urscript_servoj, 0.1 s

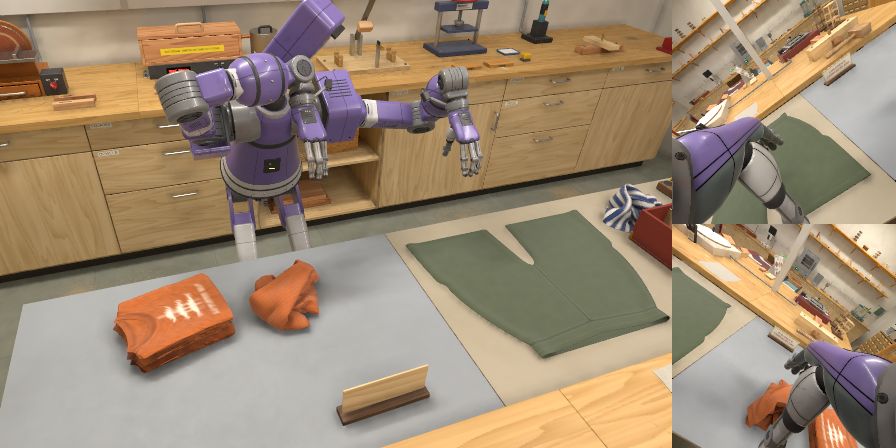R joints 156 15 -79 124 -86 100 -72, 352 46 1115, 0 0 -100, 100 0 0, 96, tips 15 -12 123, 21 106 124, 4 106 125, -13 107 122. L joints 5 72 68 119 85 -97 12, 369 450 1062, 0 0 -100, -100 0 0, 96, tips 15 12 123, 21 -106 124, 4 -106 125, -13 -107 122. Torso joints 364. Base. Camera 1404 -284 1721, -76 28 -58, 33 94 2
servoj([2.7231, 0.2668, -1.3836, 2.1564, -1.5009, 1.7388, -1.2488]) # right
rq_move(0) # right
set_thumb([0.015, -0.012, 0.123]) # right
set_index([0.021, 0.106, 0.124]) # right
set_middle([0.004, 0.106, 0.125]) # right
set_ring([-0.013, 0.107, 0.122]) # right
servoj([0.0875, 1.2553, 1.1877, 2.0788, 1.4799, -1.6969, 0.2140]) # left
rq_move(0) # left
set_thumb([0.015, 0.012, 0.123]) # left
set_index([0.021, -0.106, 0.124]) # left
set_middle([0.004, -0.106, 0.125]) # left
set_ring([-0.013, -0.107, 0.122]) # left
set_torso([0.364])
set_base([0.000, 0.000, 0.0000])

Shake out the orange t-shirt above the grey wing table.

servoj([2.7007, 0.2802, -1.3943, 2.1816, -1.5293, 1.7198, -1.2623]) # right
set_thumb([0.015, -0.008, 0.124]) # right
set_index([0.021, 0.102, 0.125]) # right
set_middle([0.004, 0.102, 0.125]) # right
set_ring([-0.013, 0.103, 0.122]) # right
servoj([0.0872, 1.2566, 1.1867, 2.0790, 1.4798, -1.6960, 0.2153]) # left
set_base([0.000, 0.000, 0.0001])
